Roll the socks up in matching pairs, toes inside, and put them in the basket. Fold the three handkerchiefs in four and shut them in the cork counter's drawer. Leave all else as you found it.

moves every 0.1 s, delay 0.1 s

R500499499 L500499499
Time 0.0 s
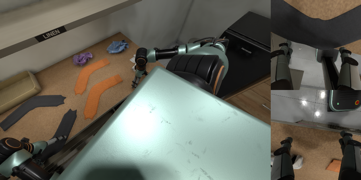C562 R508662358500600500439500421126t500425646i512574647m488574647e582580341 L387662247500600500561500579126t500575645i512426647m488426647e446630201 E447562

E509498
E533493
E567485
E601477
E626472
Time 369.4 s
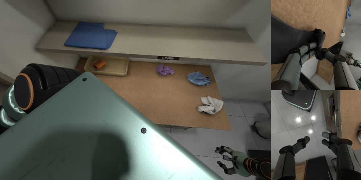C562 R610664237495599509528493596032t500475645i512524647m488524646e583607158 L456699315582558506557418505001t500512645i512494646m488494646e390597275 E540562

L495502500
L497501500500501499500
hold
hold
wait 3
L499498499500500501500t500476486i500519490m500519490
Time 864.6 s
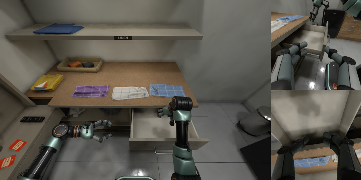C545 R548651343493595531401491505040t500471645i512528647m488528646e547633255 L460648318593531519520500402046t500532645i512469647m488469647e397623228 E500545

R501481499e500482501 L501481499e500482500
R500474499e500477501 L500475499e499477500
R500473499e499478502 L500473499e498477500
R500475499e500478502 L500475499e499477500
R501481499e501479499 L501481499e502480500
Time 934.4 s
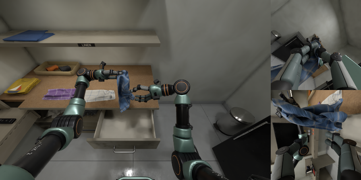C545 R499606348409537517539592508051t500466646i512533647m488533647e550627271 L479586370597482482475421444000t500503645i512498647m488495647e429604300 E500545

hold
hold
hold
hold
hold
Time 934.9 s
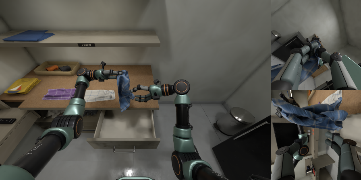C545 R499606348409537517539592508051t500466646i512533647m488533647e550627271 L479586370597482482475421444000t500503645i512498647m488495647e429604300 E500545

hold
hold
hold
hold
hold
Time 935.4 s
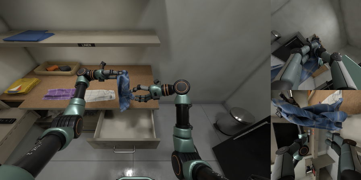C545 R499606348409537517539592508051t500466646i512533647m488533647e550627271 L479586370597482482475421444000t500503645i512498647m488495647e429604301 E500545

hold
hold
hold
hold
hold
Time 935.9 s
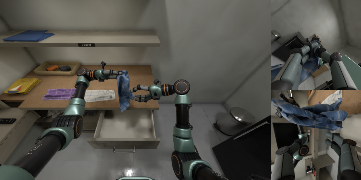C545 R499606348409537517539592508051t500466646i512533647m488533647e550627271 L479586370597482482475421444000t500503645i512498647m488495647e429604300 E500545

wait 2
R501500499501500500500 L500499498501500501500
R506502499506499500500 L501500497505500504500
R510504498511498501500 L503501496510499507500
R513505498513498501500 L504502495512499508500
R514504498513497501500 L504503494512499509500
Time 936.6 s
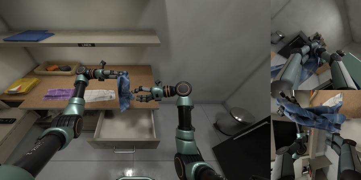C545 R502608348408534519538590521051t500466646i512533647m488533647e555629269 L479587369598492482482426435000t500503645i512498647m488495647e428604300 E500545

R513505499513497500500 L503503494512500509500
R512505499513498500500 L503503495512500509500
R512505499513498501500 L503503495512500508500
R513504498513498501500 L503503494511499508500
R513505498513497501500 L503502494512499509500
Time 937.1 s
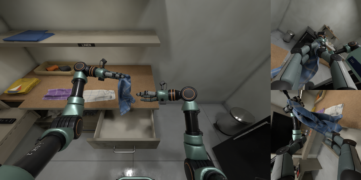C545 R508610348407530522536584541051t500466646i512533647m488533647e562630265 L481590367598509482492438422000t500503645i512497647m488495647e428604300 E500545

R513505498513497501500 L504502494512499509500
R512505499513498501500 L504503494512500508500
R512505500513498500500 L503503495512500508500
R510507500515497500500 L503503495511500508500
R507509501516497501500 L503504495510500508500
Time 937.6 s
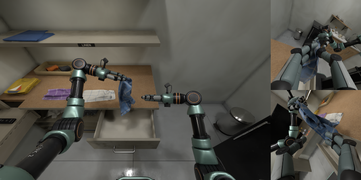C545 R514613348406523524533572561051t500466646i512533647m488533647e571631261 L482592365595527488501456410000t500503645i512498647m488495647e429607298 E500545

R506510501517497501500 L503504495510500508500
R506509501517497501500 L502504495510499507500
R506509501517497501500 L502504494510499507500
R506510501517497501500 L503504494510499507500
R506510502517497501500 L503504495510500508500
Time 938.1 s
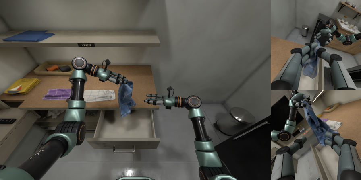C545 R518619350404513524527547584051t500466646i512533647m488533647e575631258 L484596362590543496507476403000t500503645i512498647m488495647e432610296 E500545

R506509502517497500500 L503504495510500508500
R506509502517497500500 L503504495510500507500
R505510502516497501500 L503504495510500507500
R505510502517497501500 L503504495510500507500
R506510502517497501500 L503504495511499508500
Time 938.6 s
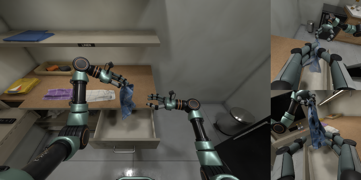C545 R521624351402505522522520595051t500466646i512533647m488533647e576630259 L485599361584555505510495401000t500503645i512498647m488495647e436613293 E500545

R506510501517497500500 L502505494510499508500
R505509501516497500500 L502504494509500507500
R503504501510498500500 L501502496506500504500
R501501500
hold
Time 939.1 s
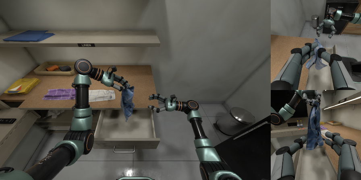C545 R523628352402500518518500598051t500466646i512533647m488533647e576629262 L486601359578561514511508401000t500503645i512498647m488495647e440616290 E500545

R499499499500500500500
hold
R500499499 L500499499
hold
hold
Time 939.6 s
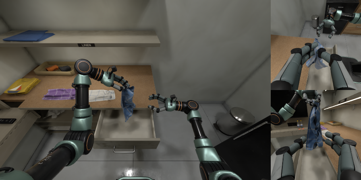C545 R523628352402500518518500598051t500466646i512533647m488533647e576629262 L486601359578561513511508401000t500503645i512498647m488495647e440616290 E500545

hold
hold
hold
hold
hold
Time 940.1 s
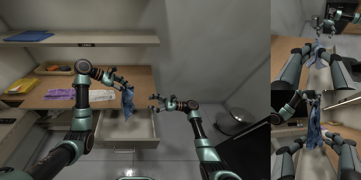C545 R523628352402500518518500598051t500466646i512533647m488533647e576629262 L486601359578561513511508401000t500503645i512498647m488495647e440616290 E500545

hold
hold
hold
hold
hold
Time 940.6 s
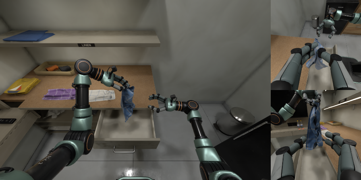C545 R523628352402500518518500598051t500466646i512533647m488533647e576629262 L486601359578561513511508401000t500503645i512498647m488495647e440616290 E500545

hold
R499492499500500499500
R498486500
R497483500500499499500
R497484500500499499500
R497483501500499498500
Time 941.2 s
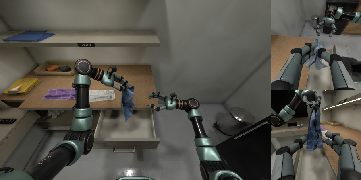C545 R523624352402501518518500598051t500466646i512533647m488533647e577629262 L486601359578561513511508401000t500503645i512498647m488495647e440616290 E500545

R497483501
R497483500500499499500
R497484500500499499500
R497484500500499498500
R497483500
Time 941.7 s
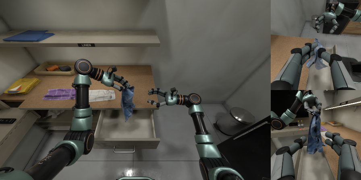C545 R521616353401503516516500599051t500466646i512533647m488533647e577628265 L486601359578561513511508401000t500503645i512498647m488495647e440616290 E500545

R497484500500500499500
R497484500500500499500
R497483500500499499500
R498484500500499499500
R499490500
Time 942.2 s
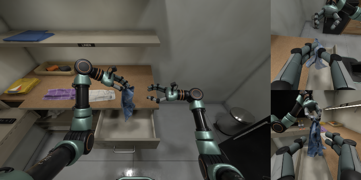C545 R520608354401506515515500599051t500466646i512533647m488533647e577627268 L486601359578561513511508401000t500503645i512498647m488495647e440616290 E500545

hold
hold
hold
L471485499
L447480499
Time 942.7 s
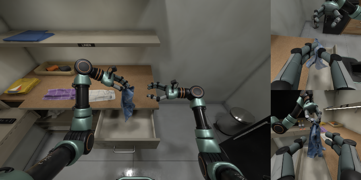C545 R520605354401506515515500599051t500466646i512533647m488533647e576626269 L485600359578561513510508401000t500503645i512498647m488495647e440616290 E500545

L454525499
L478568499
L484520498
R502499499500500500500 L483448499
L514476499
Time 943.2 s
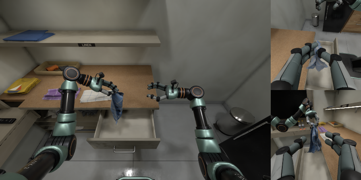C545 R520605354401507515515500599051t500466646i512533647m488533647e577626269 L466601360578561514511509401000t500503645i512498647m488495647e419614288 E500545

L545542498
L515520498
L468460499
L486476499
L537527498
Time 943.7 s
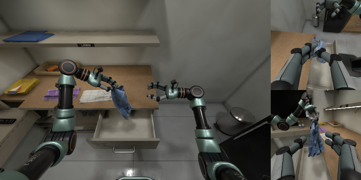C545 R519606354401507515515500599051t500466646i512533647m488533647e576626269 L467599360578561514511509401000t500503645i512498647m488495647e421615289 E500545

L551518498
L533480498
L515473498
L509488498
L504498499
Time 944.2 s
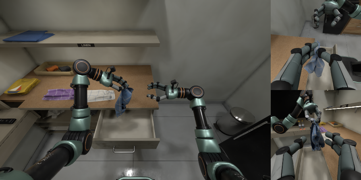C545 R519606354401506515515500599051t500466646i512533647m488533647e576626269 L485601359578561513511508401000t500503645i512498647m488495647e437616290 E500545

hold
hold
hold
hold
hold
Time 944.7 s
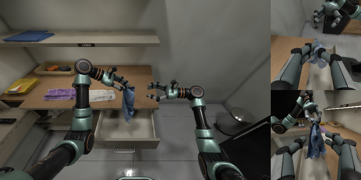C545 R520605354401507515515500599051t500466646i512533647m488533647e576626269 L486601359578561513511508401000t500503645i512498647m488495647e440616290 E500545

L499500499
L499500499
hold
hold
hold
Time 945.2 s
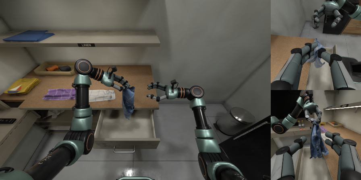C545 R520605354401507515515500599051t500466646i512533647m488533647e577626269 L486601359578561513511508401000t500503645i512498647m488495647e440616290 E500545

hold
hold
hold
hold
hold
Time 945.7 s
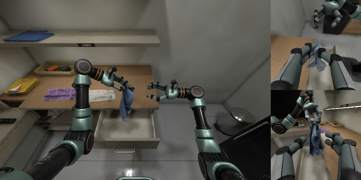C545 R520605354401507515515500599051t500466646i512533647m488533647e577626269 L486601359578561513511508401000t500503645i512498647m488495647e440616290 E500545

hold
hold
hold
hold
hold
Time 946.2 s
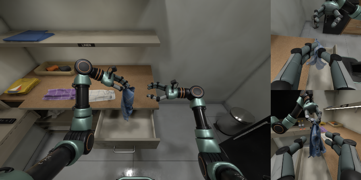C545 R520605354401507515515500599051t500466646i512533647m488533647e577626269 L486601359578561513511508401000t500503645i512498647m488495647e440616290 E500545

hold
hold
hold
hold
hold
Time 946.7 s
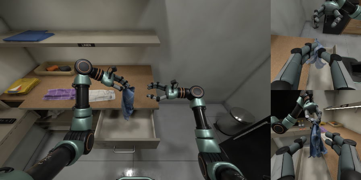C545 R520605354401507515515500599051t500466646i512533647m488533647e577626269 L486601359578561513511508401000t500503645i512498647m488495647e440616290 E500545

hold
hold
hold
hold
hold
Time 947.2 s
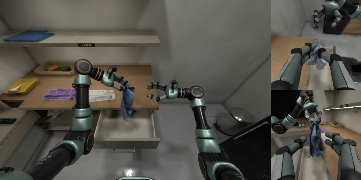C545 R520605354401507515515500599051t500466646i512533647m488533647e577626269 L486601359578561513511508401000t500503645i512498647m488495647e440616290 E500545

hold
hold
hold
hold
hold
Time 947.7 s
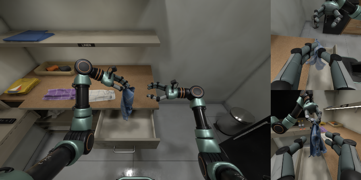C545 R520605354401507515515500599051t500466646i512533647m488533647e577626269 L486601359578561513511508401000t500503645i512498647m488495647e440616290 E500545

hold
L470480499
L444473499
L442525500
L458595499
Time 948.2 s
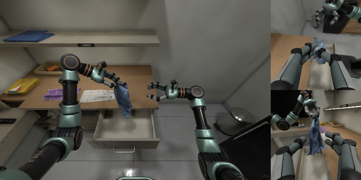C545 R520605354401507515515500599051t500466646i512533647m488533647e577626269 L470599360578561514511509401000t500503645i512498647m488495647e423614290 E500545

L483566497
L509461498
L520414500
L504495499
L484583498
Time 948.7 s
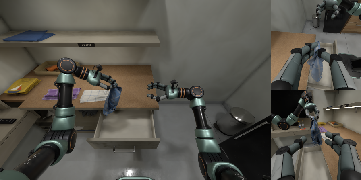C545 R520606354401507515515500599051t500466646i512533647m488533647e576626269 L469598360578561514510509401000t500503645i512498647m488495647e421614290 E500545

L488545497
L508441498
L516422499
L500518498
L484587498
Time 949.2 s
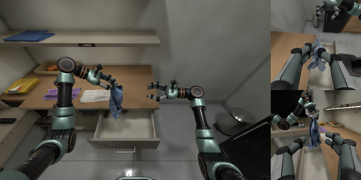C545 R520606354401507515515500599051t500466646i512533647m488533647e576626269 L469599360578561514510509401000t500503645i512498647m488495647e422613290 E500545

L491526498
L512428499
L527432499
L530526498
L529554498
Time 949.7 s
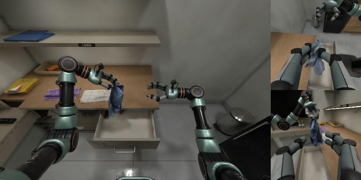C545 R520605354401507515515500599051t500466646i512533647m488533647e577626270 L472600360578561514511509401000t500503645i512498647m488495647e424613291 E500545

L530505497
L526465499
L520471499
L512486499
hold
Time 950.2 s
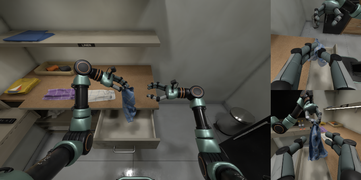C545 R520605354401507515515500599051t500466646i512533647m488533647e576626269 L485601360578561513511508401000t500503645i512498647m488495647e438616290 E500545

hold
hold
hold
hold
hold
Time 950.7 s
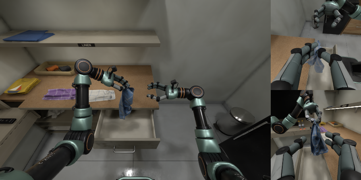C545 R520605354401507515515500599051t500466646i512533647m488533647e577626269 L486601360578561513511508401000t500503645i512498647m488495647e440616290 E500545

hold
hold
hold
hold
hold
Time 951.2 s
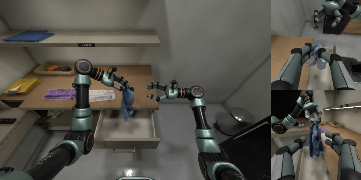C545 R520605354401507515515500599051t500466646i512533647m488533647e577626269 L486601360578561513511508401000t500503645i512498647m488495647e440616290 E500545

hold
hold
hold
hold
hold
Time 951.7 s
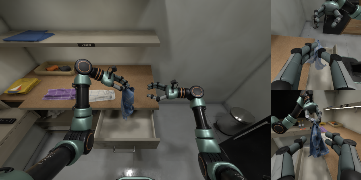C545 R520605354401507515515500599051t500466646i512533647m488533647e577626269 L486601360578561513511508401000t500503645i512498647m488495647e440616290 E500545

hold
hold
hold
hold
hold
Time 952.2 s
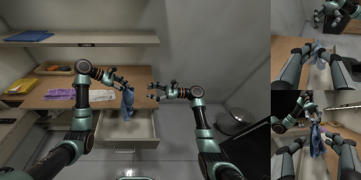C545 R520605354401507515515500599051t500466646i512533647m488533647e577626269 L486601360578561513511508401000t500503645i512498647m488495647e440616290 E500545

hold
hold
hold
hold
hold
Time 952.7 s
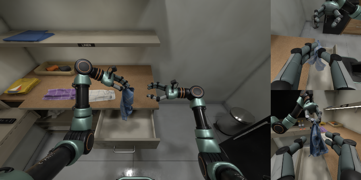C545 R520605354401507515515500599051t500466646i512533647m488533647e577626269 L486601360578561513511508401000t500503645i512498647m488495647e440616290 E500545

hold
hold
hold
hold
hold
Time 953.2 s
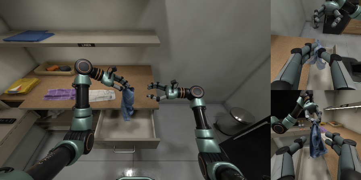C545 R520605354401507515515500599051t500466646i512533647m488533647e577626269 L486601360578561513511508401000t500503645i512498647m488495647e440616290 E500545

hold
hold
hold
hold
hold
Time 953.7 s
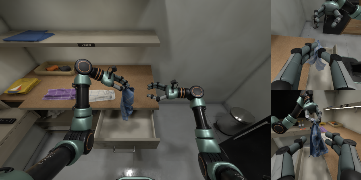C545 R520605354401507515515500599051t500466646i512533647m488533647e577626269 L486601360578561513511508401000t500503645i512498647m488495647e440616290 E500545

R500506499 L501493500500500499500
R500512500500500501500 L502488501500500498500
R499516501 L503485502501500497500
R499515501500501501500 L504486502500500497500
R499515500500501501500 L503486502500500497500
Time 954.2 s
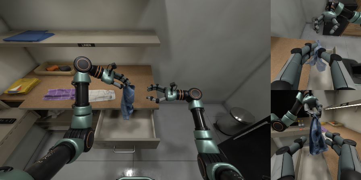C545 R520611355401506515515500599051t500466646i512533647m488533647e576627269 L487597361580558514511508401000t500503645i512498647m488495647e440614292 E500545

R500516500501501501500 L503486501500500497500
R500515501501501501500 L503487501500500497500
R500515501 L504486502500500497500
R500515501500500501500 L504485502501500496500
R500516500500500501500 L503485502501500496500
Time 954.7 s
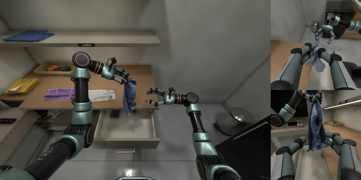C545 R520619356401504516516500599051t500466646i512533647m488533647e574628267 L489590362583554513511507401000t500503645i512498647m488495647e440611295 E500545

R499516500500501501500 L502486502500500497500
R499516500500501501500 L503486501500500497500
R500515501500501501500 L504486501500500497500
R500515501 L504486502500500497500
R500515501501500501500 L503486502500500497500
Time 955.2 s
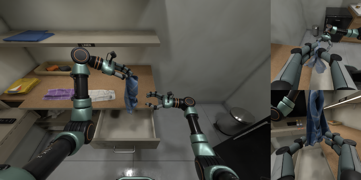C545 R520629357402501518518500598051t500466646i512533647m488533647e573628266 L491582364586549513512507401000t500503645i512498647m488495647e440608298 E500545

R500514500501500501500 L503487501500500497500
R499509500500501501500 L501491500
L500496499
R500499499500500500500
hold
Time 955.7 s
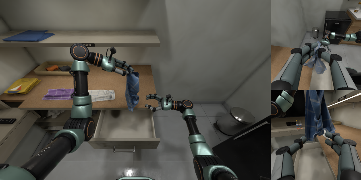C545 R519633357402500518518500598051t500466646i512533647m488533647e572628267 L492578364587547513512506401000t500503645i512498647m488495647e440606299 E500545

hold
hold
hold
hold
L500499499
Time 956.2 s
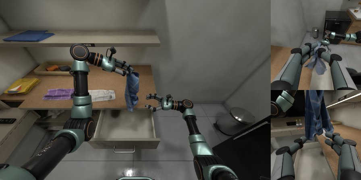C545 R520633357402500518518500598051t500466646i512533647m488533647e572628267 L492578364587547513512506401000t500503645i512498647m488495647e440606299 E500545

hold
hold
hold
hold
hold
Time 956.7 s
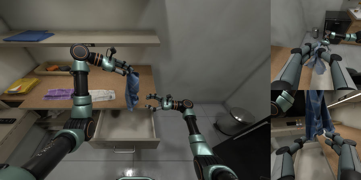C545 R520633357402500518518500598051t500466646i512533647m488533647e572628267 L492579364587547513512506401000t500503645i512498647m488495647e441606299 E500545

hold
hold
hold
hold
hold
